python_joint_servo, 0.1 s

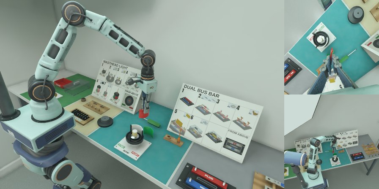R joints 30 27 -29 100 16 57 -33, 327 -388 185, 1 0 -100, 54 84 0, 4. Torso joints 400. Base. Camera -367 -749 712, 76 42 -49, 51 -86 4
arm.servo_j([0.522, 0.474, -0.514, 1.749, 0.281, 0.986, -0.579])
arm.gripper.move(0.004)
torso.move(0.400)
base.move(0.000, 0.000, 0.000)

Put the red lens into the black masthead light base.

arm.servo_j([0.576, 0.433, -0.551, 1.816, 0.267, 0.967, -0.603])
arm.gripper.move(0.000)
